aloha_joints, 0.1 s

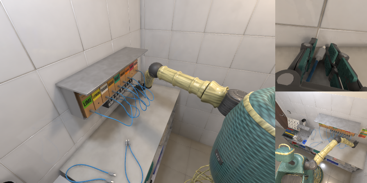R joints 97 38 -36 67 -30 37 -129, 678 -1026 31, 65 -54 -53, -64 -77 0, 29. Torso joints 781. Base. Camera 502 318 919, 10 -81 -57, -99 -10 -2
[1.695, 0.671, -0.628, 1.164, -0.531, 0.648, -2.248, 0.26, 0.781, 0.000, 0.000, 0.000]

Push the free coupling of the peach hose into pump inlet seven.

[1.692, 0.673, -0.625, 1.159, -0.534, 0.646, -2.245, 0.24, 0.781, 0.000, 0.000, 0.000]
